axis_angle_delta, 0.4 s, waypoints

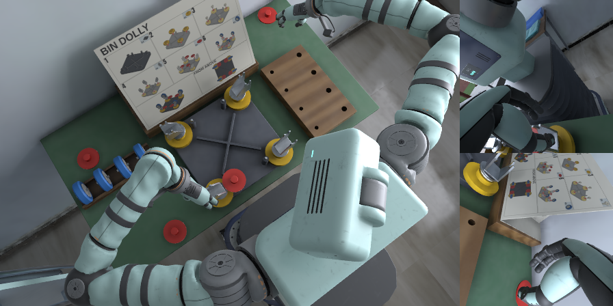R 576 -350 144, 20 -18 -96, 65 76 0, 32, tips 13 17 104, 20 62 105, 5 62 105. L 267 189 171, 0 0 -100, 83 55 0, 32, tips 13 -17 104, 20 -62 105, 5 -62 105. Base. Camera 125 196 1089, 22 -15 -96, -57 -82 0

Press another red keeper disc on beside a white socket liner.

right position: 12.4 -1.5 -8.8; rotation: -0.64 -0.70 -0.32 11.9; gripper: 3.3; thumb: 0.0 0.0 0.0; index: 0.0 0.0 0.0; middle: 0.0 0.0 0.0
left position: -1.0 11.0 -10.7; rotation: -0.02 0.02 1.00 10.8; gripper: 3.2; thumb: 0.0 0.0 0.0; index: 0.0 0.0 0.0; middle: 0.0 0.1 0.0
base: 0.0 0.0 0.0
